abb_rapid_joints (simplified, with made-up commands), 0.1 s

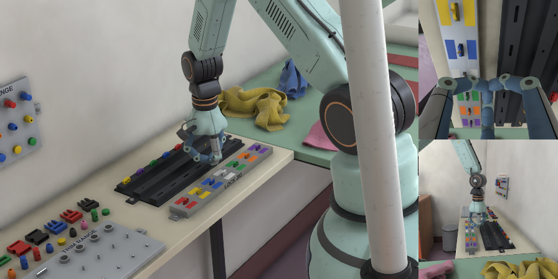R joints 34 39 107 9 28 4, 379 -278 39, 1 -1 -100, 69 -72 1, 0, tips 0 -6 131, 7 4 132, -6 3 132. Torso joints 277. Base. Camera -176 1067 855, 34 -82 -46, -94 -34 -7
MoveAbsJ [34.2,39.0,106.7,9.3,27.7,4.0], v10, fine, tool0;
g_MoveTo 0.0;
Set_thumb [0.0,-5.9,131.5];
Set_index [6.9,3.6,132.0];
Set_middle [-6.4,2.6,132.0];
Set_torso [276.7];
Set_base [0.0,0.0,0.0];

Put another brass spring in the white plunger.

MoveAbsJ [35.2,37.1,112.4,10.7,24.3,1.5], v300, fine, tool0;
Set_thumb [0.0,1.4,125.4];
Set_index [-4.8,-2.8,122.0];
Set_middle [5.6,-3.4,122.0];
